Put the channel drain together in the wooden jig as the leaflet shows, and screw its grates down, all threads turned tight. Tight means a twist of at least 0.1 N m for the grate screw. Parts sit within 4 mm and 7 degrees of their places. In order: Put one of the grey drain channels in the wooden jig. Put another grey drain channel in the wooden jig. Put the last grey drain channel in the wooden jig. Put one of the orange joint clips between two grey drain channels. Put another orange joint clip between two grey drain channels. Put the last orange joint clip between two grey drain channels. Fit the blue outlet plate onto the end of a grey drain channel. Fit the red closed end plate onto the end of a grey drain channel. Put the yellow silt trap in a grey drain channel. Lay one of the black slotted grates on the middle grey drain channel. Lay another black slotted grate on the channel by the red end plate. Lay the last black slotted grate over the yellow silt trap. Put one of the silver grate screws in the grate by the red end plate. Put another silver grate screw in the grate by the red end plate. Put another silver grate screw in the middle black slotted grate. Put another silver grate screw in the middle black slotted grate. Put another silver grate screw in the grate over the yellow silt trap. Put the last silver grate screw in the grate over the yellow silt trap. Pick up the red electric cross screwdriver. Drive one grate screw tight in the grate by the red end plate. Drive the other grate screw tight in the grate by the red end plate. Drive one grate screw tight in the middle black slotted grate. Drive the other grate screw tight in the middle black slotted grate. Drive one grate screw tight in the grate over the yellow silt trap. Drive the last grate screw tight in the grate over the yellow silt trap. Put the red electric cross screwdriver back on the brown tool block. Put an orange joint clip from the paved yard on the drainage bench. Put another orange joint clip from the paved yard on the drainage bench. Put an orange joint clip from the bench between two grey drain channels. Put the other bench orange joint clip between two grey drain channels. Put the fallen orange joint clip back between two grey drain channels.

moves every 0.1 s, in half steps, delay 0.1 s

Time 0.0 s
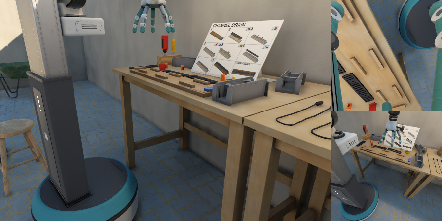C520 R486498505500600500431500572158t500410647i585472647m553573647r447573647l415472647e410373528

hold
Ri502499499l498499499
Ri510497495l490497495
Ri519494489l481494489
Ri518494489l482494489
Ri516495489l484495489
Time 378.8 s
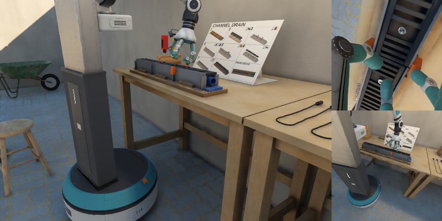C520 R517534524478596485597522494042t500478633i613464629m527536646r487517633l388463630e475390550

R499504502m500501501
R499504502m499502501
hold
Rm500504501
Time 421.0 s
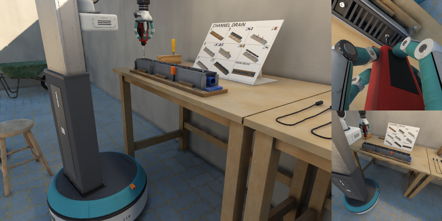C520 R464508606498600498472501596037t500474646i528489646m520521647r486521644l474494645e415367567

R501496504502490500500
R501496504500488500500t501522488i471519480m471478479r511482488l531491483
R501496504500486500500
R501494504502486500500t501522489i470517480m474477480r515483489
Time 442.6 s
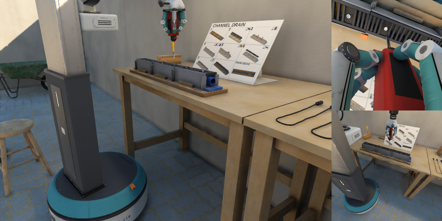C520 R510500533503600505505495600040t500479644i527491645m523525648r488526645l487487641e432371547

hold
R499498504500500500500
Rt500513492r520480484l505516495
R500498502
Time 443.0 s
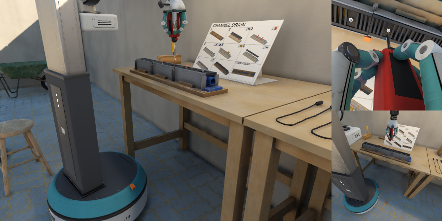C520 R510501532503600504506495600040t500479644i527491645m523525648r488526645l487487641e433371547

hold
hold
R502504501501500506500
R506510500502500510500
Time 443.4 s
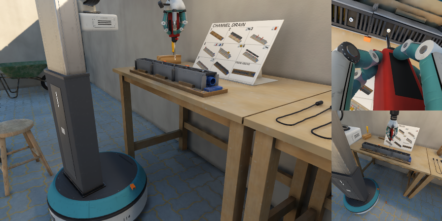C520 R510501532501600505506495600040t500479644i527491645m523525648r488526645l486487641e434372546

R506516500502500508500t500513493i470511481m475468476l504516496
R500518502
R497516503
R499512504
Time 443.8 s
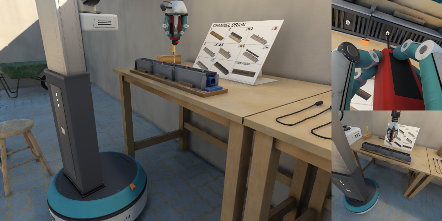C520 R511505532498600506506494600040t500479644i527491645m523525648r488526645l486487641e438374545

R501508504
R501504504
hold
hold
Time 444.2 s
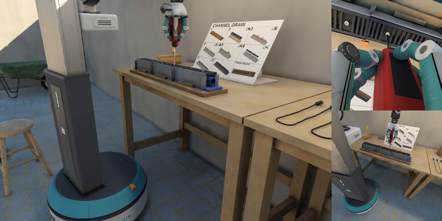C520 R511507532498600506506494600040t500479644i527491645m523525648r488526645l486487641e439374545

hold
R499502502
R499506502
R501508504500502500500t500512493m474468475l503516496
R501508504
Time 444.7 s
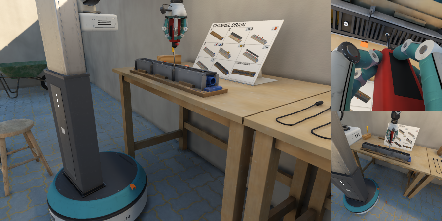C520 R511507532498600506507494600040t500479644i527491645m523525648r488526645l486487641e439375545

R499510504
R499512504t500512494i470512481l503515497
R499512504500502500500
hold
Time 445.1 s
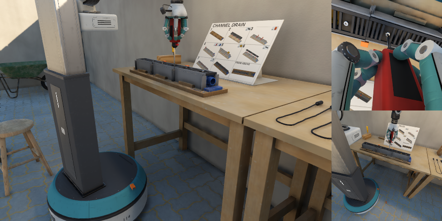C520 R511507532498600506507494600040t500479644i527491645m523525648r488526645l486487641e440375545

hold
hold
R497512505
R497512505500502500500
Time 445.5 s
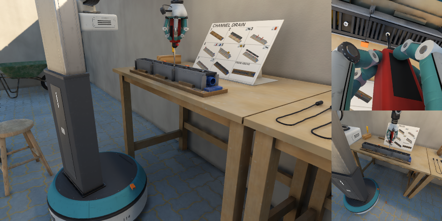C520 R511508532498600506508494600040t500479644i527491645m523525648r488526645l486487641e440375545

hold
R497512503
hold
R497512505500502500500i470512480r521481484l502515498
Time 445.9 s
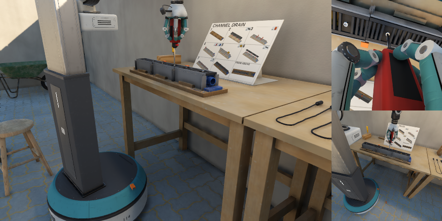C520 R511508532498600507509494599040t500479644i527491645m523525648r488526645l486487641e440375545

hold
R497514505
hold
hold
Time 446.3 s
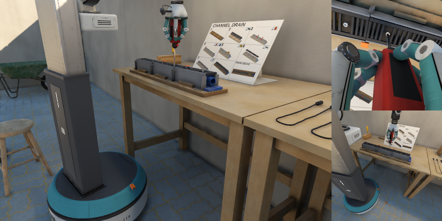C520 R511508532498600507509494599040t500479644i526491645m523525648r488526645l486487642e440375545

R497512505500502500500
hold
R497512505t501511494i470513480m473469474l502514497
R497514505
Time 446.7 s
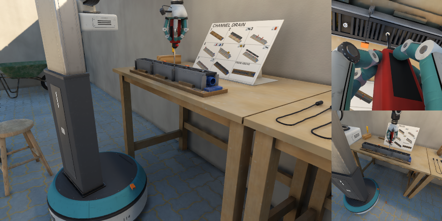C520 R511508532498600507510494599040t500479644i526491645m523525647r488526645l486487642e440375545

R497514505500502498500
hold
R497512505500502500500l502514499
hold
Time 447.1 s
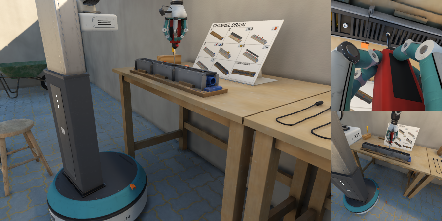C520 R511509532499600506511494599040t500479644i526491645m523525647r488526645l486488641e440375545

R497512505
R497514505500502500500
Rt501511495i471514480l502512498
hold
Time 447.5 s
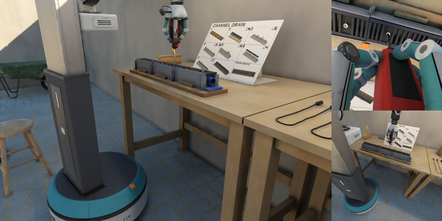C520 R511509532499600506511494599040t500479644i527490645m525523647r490527645l486489642e441375545

R495514505500504500500
Rt501511495i471517480m469471475r516479486l502509498
R501498504500500500500t501511494i471519480m466473475r513478486l503507498
Rt501510495i471521480m464474475r510478487l503505499
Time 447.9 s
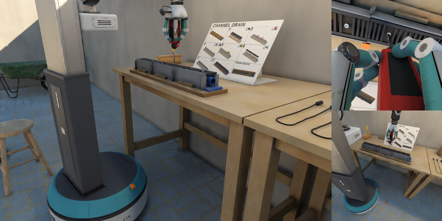C520 R512509532498600506509494599041t500479644i527487645m530521647r495528644l487491641e440375545

Rt501510495r510477487l503504499
Rt501510495i471522480m463475475r509477487l503503499
Rt501511495i471523479
R499498504500504500500t502511495m462475475r509476487l504502498
R499498504500500500500t502511495i471523479
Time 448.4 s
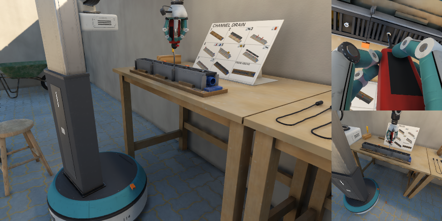C520 R512509532499600506508494599041t500479645i527488645m529521647r494527644l487490642e440375545

R501496504502494500500t502511494m462476475r509476487l504502498
R501496504502492500500t502511494
R500494502500490498500t502511494m463475474r510476486
R500494502500488498500t502511494l504503498
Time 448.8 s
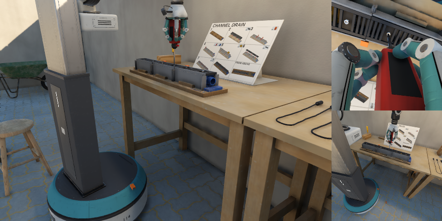C520 R511508532499600506499494600040t500478645i527490645m526523647r490526645l487488642e440375545

R502494501500486500500t502511493r513477485
R502494501500486500500t502511494i472520480
R502494501500488500500t502511494i472519479r517478484
R500494502500488500500t502511494i472518479l505506497
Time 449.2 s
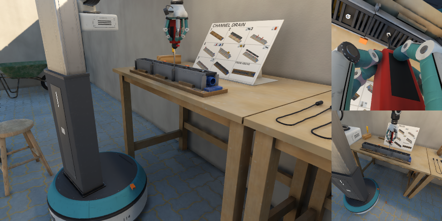C520 R511508532499600506486494599040t500478645i526493645m521526647r485524646l486486642e440375545

R500492502500488500500t502512494i471517478r520480484l505507497
R500492502500490500500t502512494i470516478
R500492502500494500500t502512494m473470474r523481483l504509497
Rt502511494m474469475r524482484l504510497
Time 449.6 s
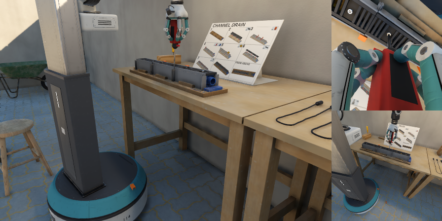C520 R511508532499600506476493597040t500478645i525494644m517527647r482523646l485485643e440375545

R500492502t501511494i471514479m475468475r525483484l504511497
Rt501511494i471513479m476468475r526483483
hold
Rt501511494i471512480m477468475r527484483l504512497
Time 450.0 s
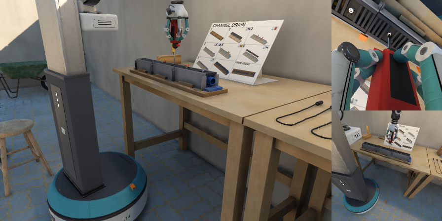C520 R512508532499600507476493597040t500478645i525494644m517527647r482523646l485485643e440375545

R499494502500498500500
R499494502500490500500t501511494i472511481m477467475r528484483l503513497
R499500504500484500500
R501502504500482500500t501511494i472511482m478467475l504514497
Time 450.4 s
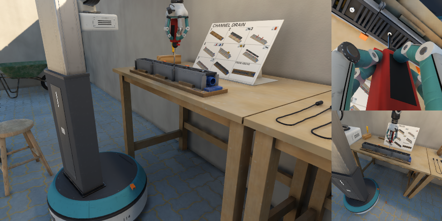C520 R512507532499600507471493595040t500478645i525494644m518527647r483524646l485485643e440375545

R499500504500482498500
R499498504500482498500
R499498502500484500500t501512494m477467475l504515496
hold
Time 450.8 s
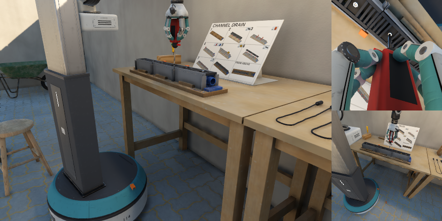C520 R512507532499600506458494591040t500478645i525493645m519526647r484524646l485486643e440375545

hold
R499498504m477467475
hold
hold
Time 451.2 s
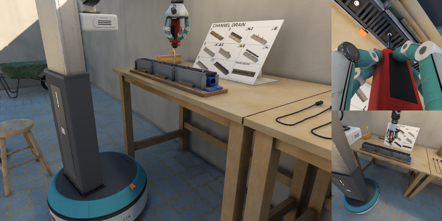C520 R512507532498600507456493590040t500478645i525492645m520525647r485525646l485486643e440375545

R500494502i472512482m478467476l504515496
R500488502
R499482504
R499478504
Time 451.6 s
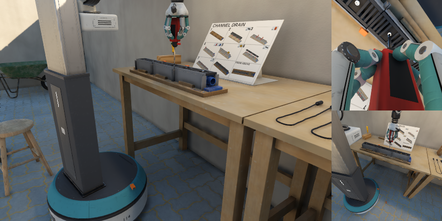C520 R512505532498600507456493590040t500478645i526492645m522525647r486525646l485487643e438374545

R500468502500502500500
R505456497500508500500
R514450482498524500500
R524452465499544502500
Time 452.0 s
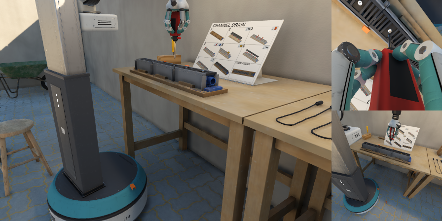C520 R513497530499600506465494593040t500478645i526491645m522525647r486525646l485487643e434372545

R534474448501558504500
R541502436501566504500
R538524441499562502500
R529532453499554502500
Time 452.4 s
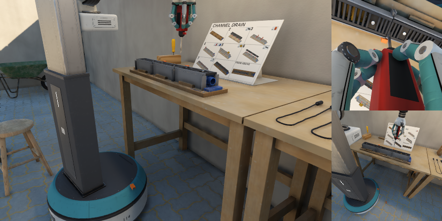C520 R521496516500600507511493599040t500478645i526491645m522525647r486525646l485487643e441376540

R521528468500540502500
R513518480500526500500
R504508493498514500500
hold
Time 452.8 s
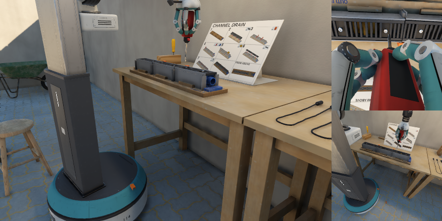C520 R524501511500600507533493594040t500478645i526491645m522525647r486525646l485487643e445379536

R501498504
Rm477467475r523482483l505514495
R501498504500500498500
R500502506497500495500
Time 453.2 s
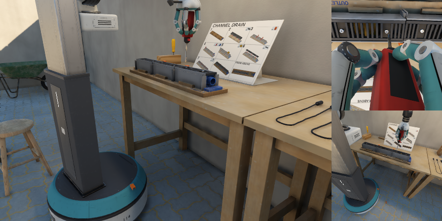C520 R524501511500600507533493594040t500478645i526491645m523524647r487525645l485487642e445379537

R498508507494500493500
R498514507495500495500
R499518504i472515481r522482484l505513497
R500518502
